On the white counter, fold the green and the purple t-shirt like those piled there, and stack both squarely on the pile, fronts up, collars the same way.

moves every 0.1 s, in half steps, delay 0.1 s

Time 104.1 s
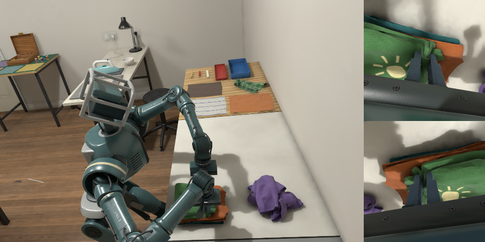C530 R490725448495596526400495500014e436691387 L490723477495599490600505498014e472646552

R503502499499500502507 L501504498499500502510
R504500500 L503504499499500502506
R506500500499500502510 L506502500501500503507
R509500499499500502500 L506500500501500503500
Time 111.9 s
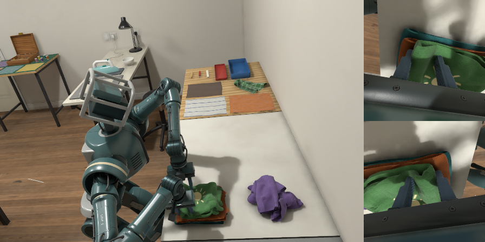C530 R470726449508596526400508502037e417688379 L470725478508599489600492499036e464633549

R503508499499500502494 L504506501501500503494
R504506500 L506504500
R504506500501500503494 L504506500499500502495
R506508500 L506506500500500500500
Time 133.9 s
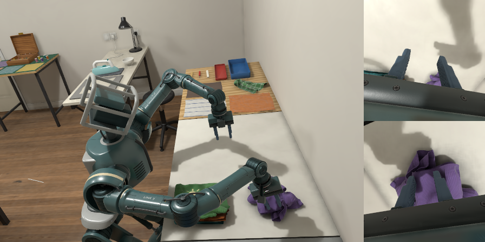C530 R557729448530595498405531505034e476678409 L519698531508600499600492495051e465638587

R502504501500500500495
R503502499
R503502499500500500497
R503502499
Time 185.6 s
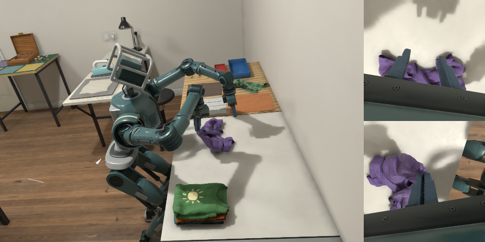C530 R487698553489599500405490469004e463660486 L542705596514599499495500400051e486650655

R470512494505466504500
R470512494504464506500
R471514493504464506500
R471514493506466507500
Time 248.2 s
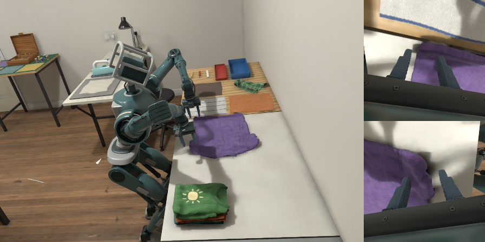C530 R475732567515599499401515504053e457639503 L485733646510599499599490495047e464653715

R500538500e527540496 L500528500
R500532500e522534498 L500522500
R500518500 L500512500
hold
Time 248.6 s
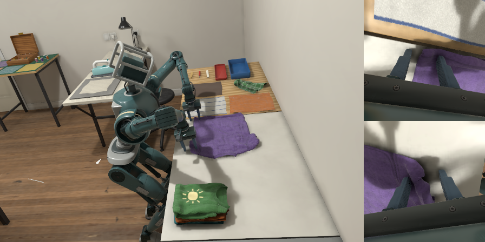C530 R475737567515599499401515504053e461644502 L485736646511599499599489495047e466655715

hold
hold
R503510499501502498495 L502506501500500500495
R504510500501502498491 L504506500500500500491
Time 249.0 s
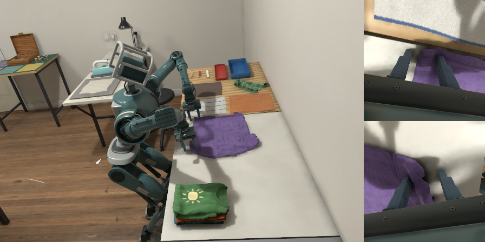C530 R475737567514599499401514504051e461645502 L484737646510600499599490495046e466655715

R507508499
R513508499500500496494 L509504499499500497495
R515506500500500496500 L511504500
R513506499501500498494 L513504501499500497495
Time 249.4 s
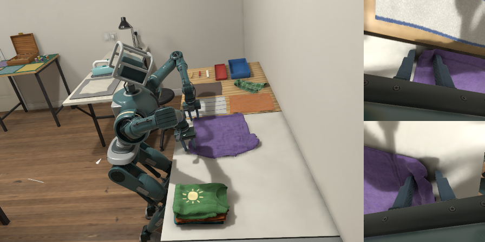C530 R475737567514599499401514505040e461645503 L484737646509600499599491495034e466655715

R515506500 L513504499
R511504500500500496495 L511504500501500498494
R513504499 L511504500
R511504500501498498493 L511504500499500497493
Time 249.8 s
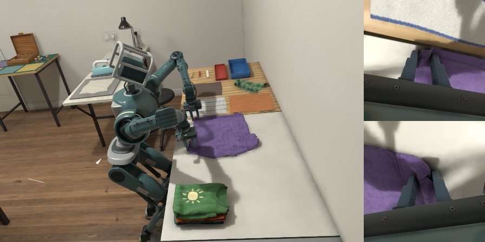C530 R477737567515599499401515505031e462645503 L486737646509600500599491496025e466655714

R513504499 L511504500
R509502499500500500496 L513504499499500497496
R512502498 L511504500
R509502499501500498495 L511504500501502498495
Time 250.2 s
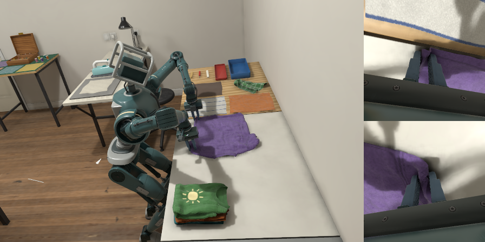C530 R478738567515599499401515505020e462645502 L488737645510599499599490496015e466656714

R509502499 L507504499
R506502500500500500493 L507504499500500500494
R506502500498500499493 L506504500500500500495
R504502500 L506504500
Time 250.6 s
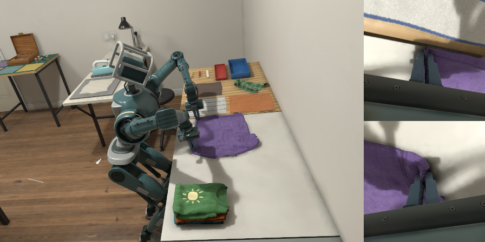C530 R480738566516599499401516505007e462646502 L489737645511599500599489495005e467656714

R504502500
hold
hold
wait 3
R496496499500500506500 L496498499499500504500
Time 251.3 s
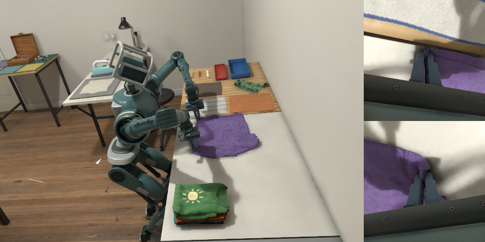C530 R481738566516599499401516505007e462646503 L490737645511599500599489495004e467656714

R493490497500500511500 L494492498499500508500
R489486496500500515500 L491488496500500511500
R487484495502500516500 L487488495500500511500
R483488493502500516500 L486492492500500511500
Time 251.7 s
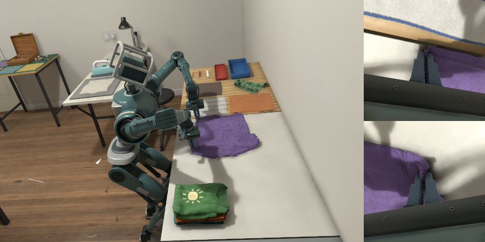C530 R479736566508600499400508505006e460646500 L488735645505600500600495495004e467655713

R480494492500500517500 L482496491501500509500
R473498487500500517500 L477498489502500512500
R469498486502500518500 L469498486502500512500
R464498483501500520500e487504484 L467498485500500511500
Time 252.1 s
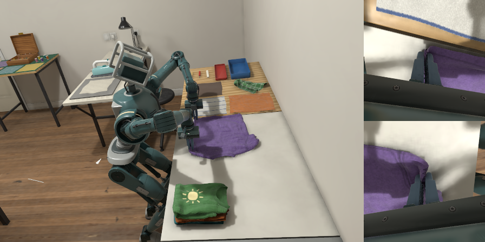C530 R474734564496600500400496505006e458648497 L484734643497600500600503495004e469654711

R462498483501500520500 L464500483499500513500
R459498484501500520500 L462500481499500513500
R458498481501500520500 L462500481500500511500e512492481
R460500482500500517500 L464500481500500511500
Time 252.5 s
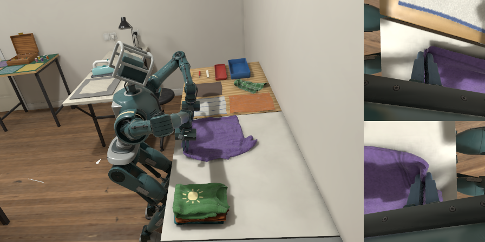C530 R466733560481598501402481505006e455649493 L476734639489599500599511495004e471654708

R464500483500500517500e487522478 L464498483500500511500
R465500484500500515500e488532476 L467500485501500509500
R469498486501500513500e487526478 L471500486501500509500
R475498488500500511500 L477500489
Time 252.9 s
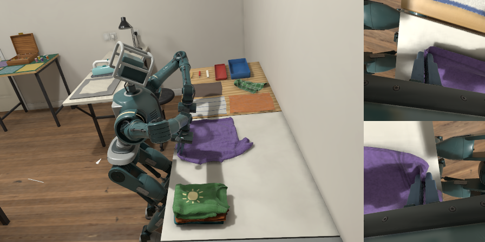C530 R458733557470595501405470505006e452654488 L469734636482598501598518495004e473653705

R482500491499500508500 L484500491500500504500
R489500496 L491500494
hold
hold
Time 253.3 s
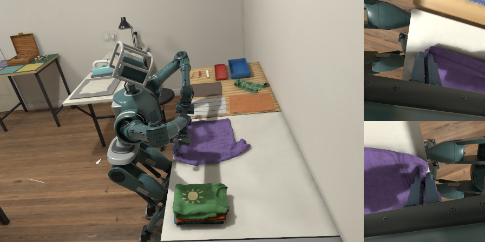C530 R455733555466594501406466505006e451655487 L466734634480598501598521495004e474653704

L500500500
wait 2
R506492500 L502496501499500502500
R512482498 L506492500
R516476498 L509490499499500502500
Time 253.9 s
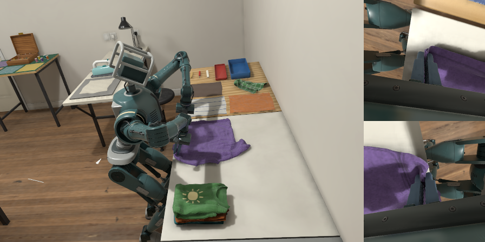C530 R456731555466594501406466505006e451654487 L466733634479598501598521495004e474653704

R520472499 L511490500500500504500
R524470499 L511490500
R526472500 L513490499500500504500
R530474499 L515490500
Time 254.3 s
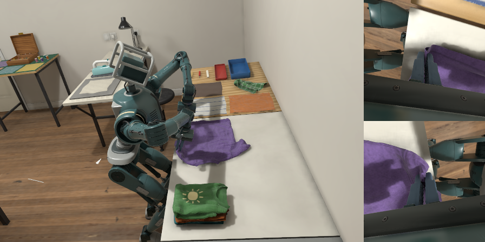C530 R461725555466594501406466505006e450653488 L469731634476597501597524495004e474653704

R535476499 L517492500
R539478498501500498500 L518492498499500502500
R544480498e506488511 L520492499
R546486497500500496500 L520496499
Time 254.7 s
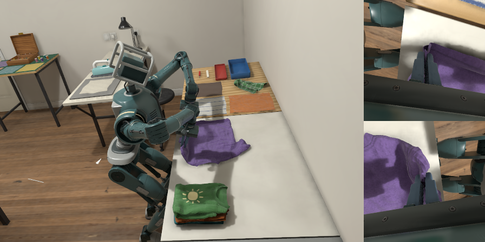C530 R469720554467594502406467505006e452651490 L473729634474597501597526495004e474654704

R544490498 L520498499
R541498499500500496500 L518500498
R541506499500500494500 L515502500501500498500e502494494
R539514498499498491500 L513506501501500496500
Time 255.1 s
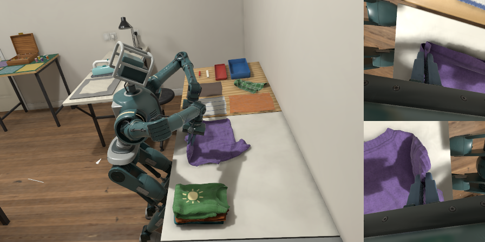C530 R478720554470595502405470505006e454650492 L476729633475597501597525495004e475654703

R538520496499500493500 L513506499500500494500
R536522497499500493500 L512508498500500494500
R532522500500500494500 L511508500500500496500
R525524501501500492500 L508510501500500496500
